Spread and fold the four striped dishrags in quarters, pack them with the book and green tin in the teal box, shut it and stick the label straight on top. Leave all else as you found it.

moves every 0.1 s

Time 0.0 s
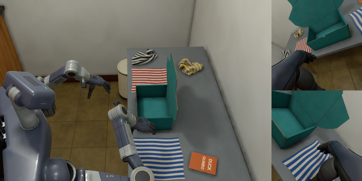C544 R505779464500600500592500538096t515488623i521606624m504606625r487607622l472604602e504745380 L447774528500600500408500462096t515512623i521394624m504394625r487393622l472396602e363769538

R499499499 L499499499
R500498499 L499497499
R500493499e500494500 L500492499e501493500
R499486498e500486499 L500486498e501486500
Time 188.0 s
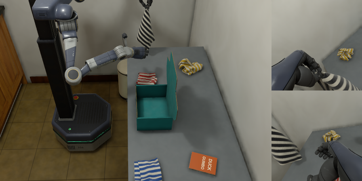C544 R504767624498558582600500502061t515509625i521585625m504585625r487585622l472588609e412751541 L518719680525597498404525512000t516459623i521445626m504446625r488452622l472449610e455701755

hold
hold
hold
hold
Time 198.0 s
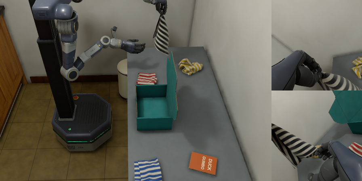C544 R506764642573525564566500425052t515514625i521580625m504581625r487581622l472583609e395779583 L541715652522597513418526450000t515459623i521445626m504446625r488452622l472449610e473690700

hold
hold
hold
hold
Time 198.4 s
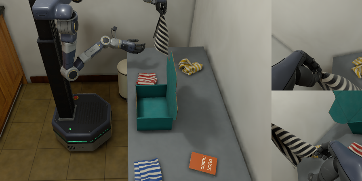C544 R506764642573525564566500425052t515514625i521580625m504581625r487581622l472583609e395779583 L541715652522597513418526450000t515459623i521445626m504446625r488452622l472449610e473690700

hold
hold
hold
hold
hold
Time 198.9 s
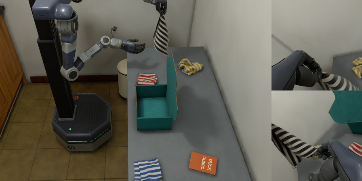C544 R506764642573525564566500425052t515514625i521580625m504581625r487581622l472583609e395779583 L541715652522597513418526450000t515459623i521445626m504446625r488452622l472449610e473690700

R500498502500502500500m500499500r500499500
R501496504500504500500t500501500r500498500l500499500
R502494508500506500500i500499500m500499500
R503493510500507499500l500499500
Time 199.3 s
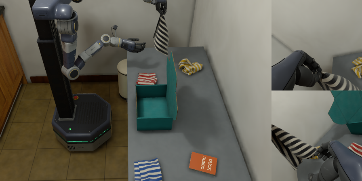C544 R507763643576525560562500421051t515514625i521580625m504580625r487580622l472582609e396780588 L541715651522597513418526450000t515459623i521445626m504446625r488452622l472449610e473690700

R504492511500508499500t500505500i500497500m500498500r500499500
R505492511500508500500t500502500i500498500r500498500l500499500
R506493511500507500500t500506499i500497500m500498500e501500538
R507495510500506500500t500499500i500499500l500498500e498498536
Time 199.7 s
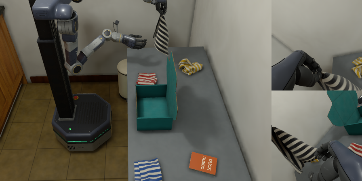C544 R511760647583525550552500415045t515518624i521577625m504578625r487578622l472581609e398781603 L541715652522597513418526450000t515459623i521445626m504446625r488452622l472449610e473690700

R507497511t500499500m500499500e498497531
R508498508500502499500e499497526
R508499509e499496524
R509499509t500501500i500499500r500499500e499495524
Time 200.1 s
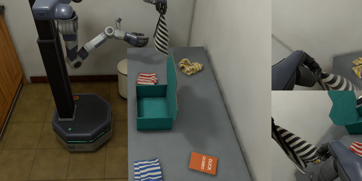C544 R515759652585525547549500413045t515517624i521577625m504577625r487578622l472579609e397779615 L541715652522597513418526450000t515459623i521445626m504446625r488452622l472449610e473690700

R510499508t500501500m500499500e499494525
R510499508t499500500e499492526
R510500507t500499500e500492524
R509500506t500499500e502493520
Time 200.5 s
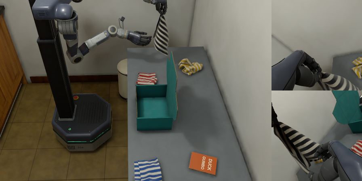C544 R520759655584525548549500413044t515517624i521576625m504576625r487577622l472579609e397776625 L541715652522597513418526450000t515459623i521445626m504446625r488452622l472449610e473689700

R507500504t501500500e502494516
R504499503t500501500e501495512
Re500497507
hold
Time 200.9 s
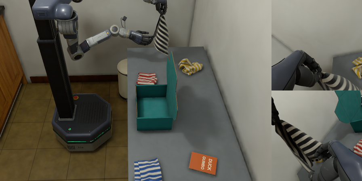C544 R522759657585525547549500413044t515517624i521576625m504576625r487577622l472579609e397774630 L541715652522597513418526450000t515459623i521445626m504446625r488452622l472449610e473690700

R499500500
hold
Rr500499500l500499500
R501500501
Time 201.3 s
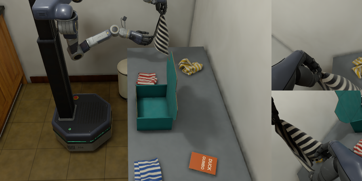C544 R522759657585524547549500413043t515518624i521576625m504576625r487577622l472579609e397774630 L541715652522597513418526450000t515459623i521445626m504446625r488452622l472449610e473690700

R502500502t500501500e500496509
R504501503m500499500e500494513
R507502505m500499500r500499500l500499500e503493514
R508503505t500505500i500497500m500499500e505494512
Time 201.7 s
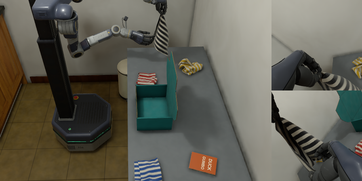C544 R525760658585524547549500413042t515518624i521576625m504576625r487576622l472578609e397772635 L541715652522597513418526450000t515459623i521445626m504446625r488452622l472449610e473690700

R508503505t500501500i500498500m500499500r500499500l500498500
R508503504t500504500i500498500m500498500r500496500l500495500
R508503505t499500500m499500500r500497500l501497500e505493511
R508503505t500499500m500499500r500500499l501500500e505492513
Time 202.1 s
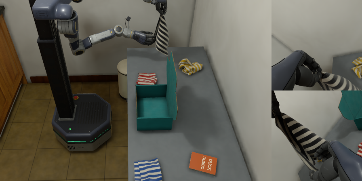C544 R529762660585525547549500413037t515522624i521574625m504574625r487573622l472574609e400770639 L541715652522597513418526450000t515459623i521445626m504446625r488452622l472449610e473689700

R507502505r500501500e505492512
R507503504t500499500r500501500l500501500e506493511
R507503504t500501500r500498500l500498500e506493510
R505502503t500501500r500499500l499500500
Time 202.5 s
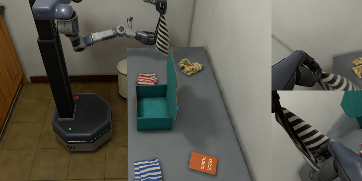C544 R533763663585524547549500413038t515520624i521573625m504574625r487574622l473575609e402767644 L541715652522597513418526450000t515459623i521445626m504446625r488452622l472449610e473690700

R503501503
Rr500501500l500501500
hold
R499499499
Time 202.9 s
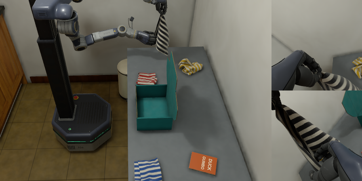C544 R534764663585524547549500413038t515521624i521573625m504574625r487573622l472576609e403766645 L541715652522597513418526450000t515459623i521445626m504446625r488452622l472449610e473689700

Rt500505500i500495500m500495500r500495500l500495500
hold
Rt500505500i500495500m500495500r500495500l500495500
Ri500499500m500499500r500495500l500495500
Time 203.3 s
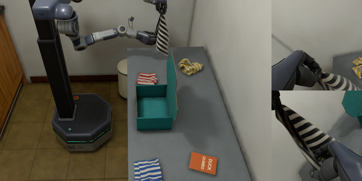C544 R534764663585524547549500413028t515526624i521568625m504569625r487569622l472571609e403766645 L541715652522597513418526450000t515459623i521445626m504446625r488452622l472449610e473689700

Rt500507498i500496499m500498499r500495500l500495500
Rt500502500i500498500m500499500r500495500l500495500
Rt500505499i500497500m500498500
Rt500501501i500497501m500496501r500497500l500497500
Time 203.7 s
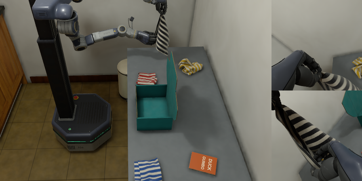C544 R534764663585524547549500413021t515530624i521566625m504567625r487563622l472565609e403766645 L541715652522597513418526450000t515459623i521445626m504446625r488452622l472449610e473689700

Rt500502500i500496500m500496500
Rt500502501i500496500m500495500
Rt500503499i500497499m500499499r500497500l500497500
Rt501509498i500495499m500498499r500496500l500496500
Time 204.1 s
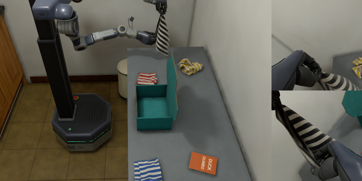C544 R534764663585524547549500413014t515533624i521561625m504562625r487560622l472562609e403766645 L541715652522597513418526450000t515459623i521445626m504446625r488452622l472449610e473689700

Rt501514496i500492498m500497499r500496500
Rl501498500
Rm500497500r500498500l501498500
Rt500505498i500496499m500498500r500498500l500498500
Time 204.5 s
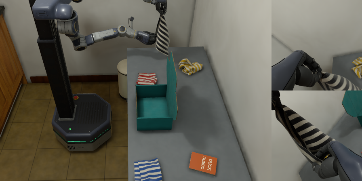C544 R534764663585524547549500413000t516542622i521556624m504559624r487556622l473559609e403766645 L541715652522597513418526450000t515459623i521445626m504446625r488452622l472449610e473689700

Rt500505498m500498500l500498500
Rt500506498i500495498r500498500l500498500
Rm500498499
hold
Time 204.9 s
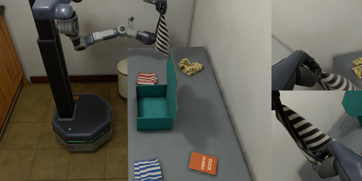C544 R534764663585524547549500413000t516543622i521556624m504557624r487554622l473556609e403766645 L541715652522597513418526450000t515459623i521445626m504446625r488452622l472449610e473689700

hold
Rm500499500
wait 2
R499499499i499494499
hold
Rm500499500r500499500l500499500
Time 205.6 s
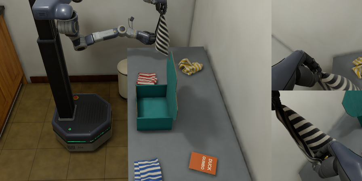C544 R534764663585524547549500413000t515543622i521555625m504556624r487553622l472555609e403766645 L541715652522597513418526450000t515459623i521445626m504446625r488452622l472449610e473689700

Rt501507498i500494498m500498500
Rl500499500
Rr500499500l500499500
Rt501508497i499493497l500499500
R497500499m500498499r500499500l500499500
R496499498 L498500500
R495499496 L496500500
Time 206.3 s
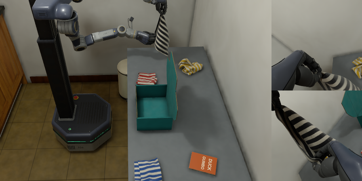C544 R533764663585524547549500413000t516544622i521556625m504555624r487552622l472554609e402766644 L541715652522597513418526450000t515459623i521445626m504446625r488452622l472449610e473690700

R493499495 L495500500
R492499495 L495499500
R491499494500499500500 L495499500
R490499492 L495500500
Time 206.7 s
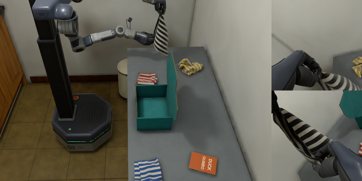C544 R530764660584524548549500413000t516544622i521556625m504555624r487552622l472554609e400768642 L540715652522597513418526450000t515459623i521445626m504446625r488452622l472449610e473690701

R489499492501499500500 L494500500
R488499491501499500500 L492500500
R487499490500498500500 L491501501
R486500488499498500500 L491501501
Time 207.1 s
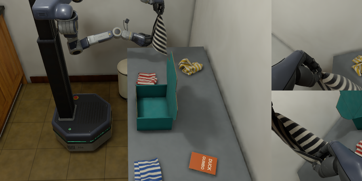C544 R525764657583524550551501414000t516544622i521556625m504555624r487552622l472554609e395770638 L537716652522597513418526450000t515459623i521445626m504446625r488452622l472449610e473690703

R485499487500498500500 L491501500
R484499486500497500500e492512474 L489501500
R484500485500496500500e493513467 L488502501
R482500483500496500500e494513460 L487502501
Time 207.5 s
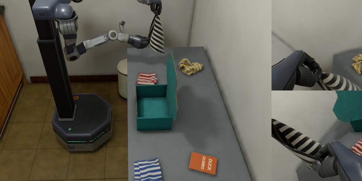C544 R519764651581525553555500417000t516544622i521556625m504555624r487552622l472554609e391775626 L533717653522597513418526450000t515459623i521445626m504446625r488452622l472449610e473691705

R480500483500495500500e495513453 L485503500
R482500483499493501500e493508460 L485503500
R485498485499493501500e488501478 L486502501
R486499486500493501500e483497493 L487502501
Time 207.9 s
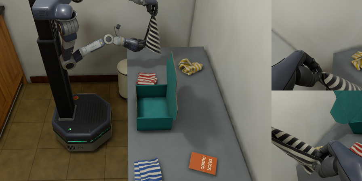C544 R511763644575525561563500422000t516544622i521556625m504555624r487552622l472554609e386779610 L527718653523597513418526450000t515459623i521445626m504446625r488452622l472449610e473691707

R487501485499492501500 L488503502500500501500e499498505
R489500484498491501500 L489504502e499495503
R494499485498491501500 L492503502e499496504
R499499487498491502500 L495503502e499497504
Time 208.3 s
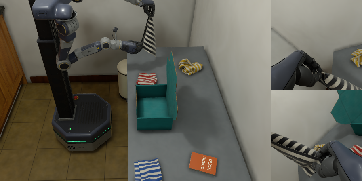C544 R507763638566528570572500431000t516544622i521556625m504555624r487552622l472554609e381778607 L523720654522597513417526450000t515459623i521445626m504446625r488452622l472449610e473690709

R501499489498490502500 L497504504e499498506
R502497491497489502500 L498504506e499499508
R502495492496489503500 L498503507e499500508
R502495492495489503500m500499500 L497502507500501501500e500503507
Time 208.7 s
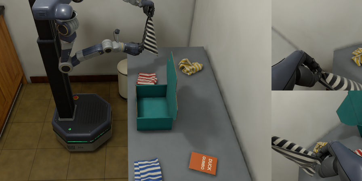C544 R507763634553533578582500443000t516544622i521556625m504555624r487552622l472554609e387780603 L522722656522597513417525450000t515459623i521445626m504446625r488452622l472449610e472689711

R503494492494489503500 L497502508e499500510
R503494493494489503500 L498503509499501500500e498497511
R503493494494489503500 L498503509499501500500e497495512
R504493495493489503500 L498503510499501501500e497495511
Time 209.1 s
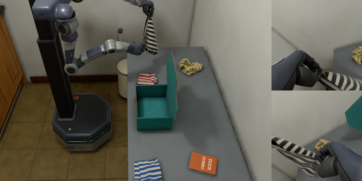C544 R508760631538542582591500458000t516544622i521556625m504555624r487552622l472554609e398781599 L522723659521597512416524451000t515459623i521445626m504446625r488452622l472449610e472688716

R504493495492489503500 L498503510e497497511
R504492496492490503500 L498503510500501501500
R505492498493491503500 L498503510
R506492500493491502500 L499503511499501501500
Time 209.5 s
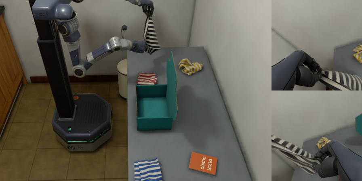C544 R510758629522553582596500473000t516544622i521556625m504555624r487552622l472554609e412780593 L521725664520597511415523452000t516459623i521445626m504446625r488452622l472449610e470688721

R507491501492491501500 L501504511499501501500
R509490502491491501500 L503504512
R513489503491492501500 L506504513499501501500
R515488504490492501500 L508504514499502502500t501488496
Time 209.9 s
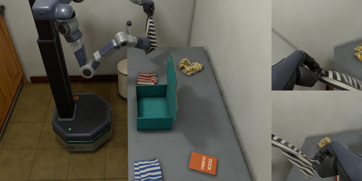C544 R515754629511564576599500486000t516544622i521556625m504555624r487552622l472554609e426776587 L523727669518598510414521453000t516459623i521445626m504446625r488452622l472449610e469690727

R517488505490491501500 L511504515
R519487504490492501500 L512504515499501501500i499510496m500503498
R520487504490493500500 L513505514499501502500m500504498
R520488505490493500500 L514505513499501502500l500501500e498502506
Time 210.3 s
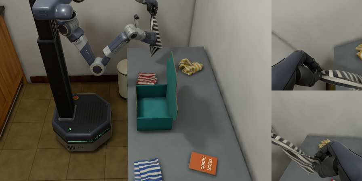C544 R523749631500575566600500499000t516544622i521556625m504555624r487552622l472554609e443766582 L529729675516598508413518455000t516458624i521444626m504446625r488452622l472449610e468692731

R519489505491494499500 L514505512499501501500
R519490504492494499500 L513505510499502501500
R519491503492495499500 L513505509
R519492503492495499500 L513505508499501501500
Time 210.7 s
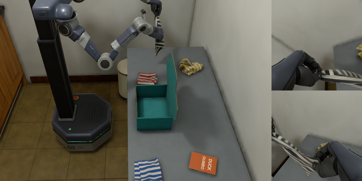C544 R532745632495583555600500509000t516544622i521556625m504555624r487552622l472554609e454756581 L536732679514599507411515456000t516458624i522444626m504447625r488452622l472450610e468694734

R519493503493496499500 L514506507499501501500e503511498
R519494503494496499500 L514506507500501501500
R518494503494496499500 L514506506500502501500
R517494503494497498500 L514506506499502501500
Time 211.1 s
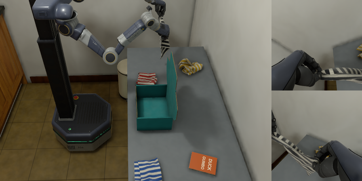C544 R541743634492589545599501516000t516544622i521556625m504554624r487552622l472554609e462746582 L542735682511599505410513458000t516458624i522444626m504447625r488452622l472450610e468697733

R517495502495497498500 L513505505499501501500
R516496502496497499500 L512504504
R514497501497498499500 L511505504500501501500
R513497501497498499500 L510505503
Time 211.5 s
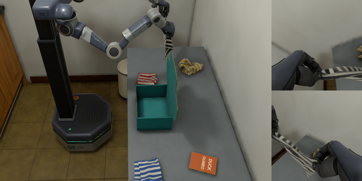C544 R548741635491592539598501521000t516544622i521556625m504554624r487552622l472554609e467739585 L549738683509599504409510459000t516458624i522444626m504447625r488452622l472450610e469699732

R511498501497499499500 L509504502
R510498500497499498500 L508503502500500500500
R509498500 L507502502
R507499500499500499500 L505502502500501501500
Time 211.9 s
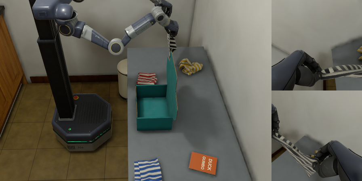C544 R553741635491593535597500523000t516544622i521556625m504554624r487552622l472554609e470734587 L553740684509600504409509460000t516458624i522444626m504447625r488452622l472450610e470701730

R505499500499500499500 L504502501
R504499500 L503501501
R502499499 L501500501
R500500499500500500500
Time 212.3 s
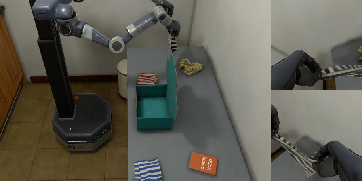C544 R556740635492594534597500523000t516544622i521556625m504554624r487552622l472554609e471732588 L555741684508600503408509461000t516458624i522444626m504447625r488452622l472450610e471701728

hold
hold
hold
hold
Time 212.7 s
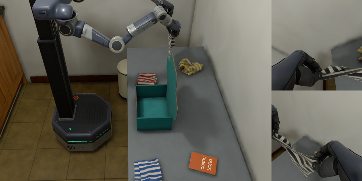C544 R556740635492594534597500523000t516544622i521556625m504554624r487552622l472554609e471731588 L555741684508600504408509461000t516458624i522444626m504447625r488452622l472450610e471701728

hold
hold
hold
hold
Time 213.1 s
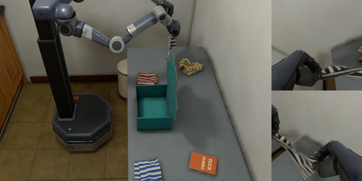C544 R556740635492594534597500523000t516544622i521556625m504554624r487552622l472554609e471731588 L555741684508600504408509461000t516458624i522444626m504447625r488452622l472450610e471701728

hold
hold
hold
hold
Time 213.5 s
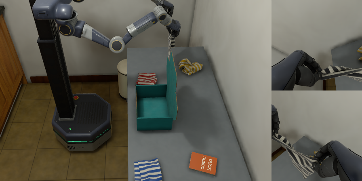C544 R556740635492594534597500523000t516544622i521556625m504554624r487552622l472554609e471731588 L555741684508600504408509461000t516458624i522444626m504447625r488452622l472450610e471701728

hold
hold
hold
hold
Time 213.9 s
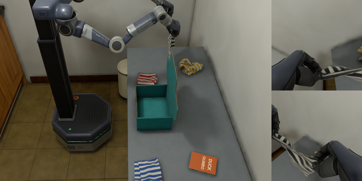C544 R556740635492594534597500523000t516544622i521556625m504554624r487552622l472554609e471731588 L555741684508600504408509461000t516458624i522444626m504447625r488452622l472450610e471701728

hold
hold
hold
hold
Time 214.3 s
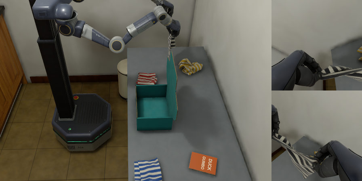C544 R556740635492594534597500523000t516544622i521556625m504554624r487552622l472554609e471731588 L555741684508600504408509461000t516458624i522444626m504447625r488452622l472450610e471701728

hold
hold
hold
hold
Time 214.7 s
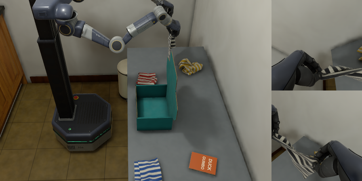C544 R556740635492594534597500523000t516544622i521556625m504554624r487552622l472554609e471731588 L555741684508600504408509461000t516458624i522444626m504447625r488452622l472450610e471701728

hold
hold
hold
hold
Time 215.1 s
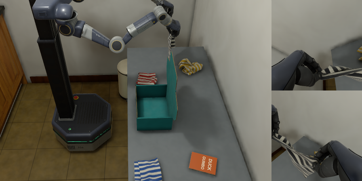C544 R556740635492594534597500523000t516544622i521556625m504554624r487552622l472554609e471731588 L555741684508600504408509461000t516458624i522444626m504447625r488452622l472450610e471701728

hold
hold
hold
L499500501500498500500
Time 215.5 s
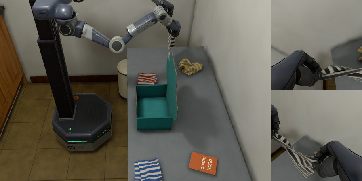C544 R556740635492594534597500523000t516544622i521556625m504554624r487552622l472554609e471731588 L555741684508600504408509461000t516458624i522444626m504447625r488452622l472450610e471701728

R500501498501500500500 L499500501500496500500e501497495
R501502498503500500500 L500501501500494500500
R501502498504500501500 L501501500500492500500
R502503497504501501500 L501502501500490500500
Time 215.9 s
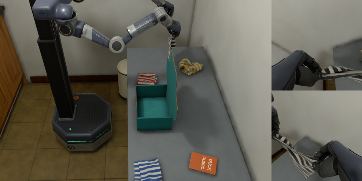C544 R557741635491593537597500524000t516544622i521556625m504554624r487552622l472554609e471732588 L556741684507600504412508453000t516458624i522444626m504447625r488452622l472450610e471700725

R503503498504501501500 L502502501500489500500
R502503498505500501500 L502502501501489500500
R502503498505500500500 L502502501501489500500
R502504498505501501500 L502502501500489499500
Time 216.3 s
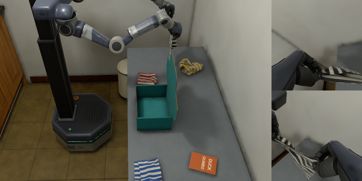C544 R558742635490590543597500524000t516544622i521556625m504554624r487552622l472554609e471732588 L557743685506600505421508439000t516458624i522445626m504447625r488452622l472450610e473701718

R503503498505501501500 L502502501500490499500
R503503498504500501500 L502502501500490500500
R502503498504500501500 L502502501500489500500
R502503498505501500500 L502503501500489500500
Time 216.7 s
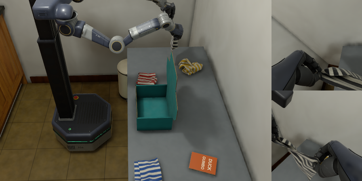C544 R560744635488587548597500524000t516544622i521556625m504554624r487552622l472554609e471732589 L559744685506600506432508427000t516458624i522445626m504447625r488452622l472450610e474701710

R502503498505501500500 L502503501500490500500
R502503498504500501500 L502502501501490500500
R502502498504500501500 L501501501501491500500
R501501498 L500501501500493500500
